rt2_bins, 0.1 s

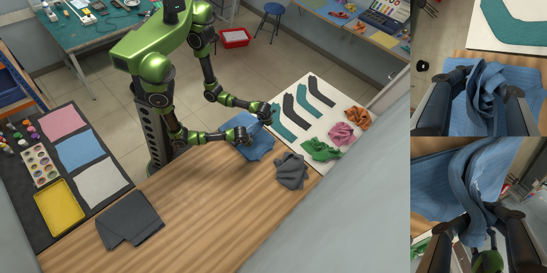R 492 74 942, -13 72 -68, -81 32 49, 1, tips 0 -7 142, 12 11 145, -12 11 145. L 566 247 942, -15 55 -82, 88 -31 -37, 1, tips 0 8 143, 12 -11 145, -12 -10 145. Base. Camera 479 -795 2160, -15 52 -84, 92 38 7

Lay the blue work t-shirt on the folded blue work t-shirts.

0 131 127 123 129 130 128 255 128 128 128 128 128 128 128 128 128 131 127 123 129 130 128 255 128 128 128 128 128 128 128 128 128 128 128 128
